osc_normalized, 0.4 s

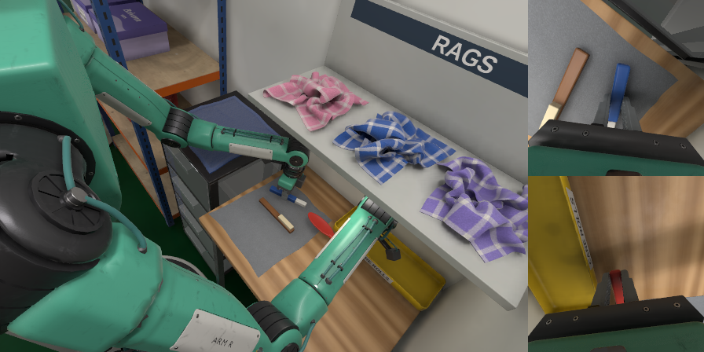R 636 -272 856, 1 0 -100, -98 -20 -1, 19. L 596 0 818, -1 0 -100, 84 55 0, 20. Base. Camera 188 -430 1575, 38 54 -76, 87 -48 9

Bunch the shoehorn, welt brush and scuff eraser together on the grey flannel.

[0.000, 0.000, 0.000, 0.000, 0.000, 0.000, 1.00, -0.004, -0.001, 0.052, 0.000, 0.000, 0.000, 0.80, 0.000, 0.000, 0.000]
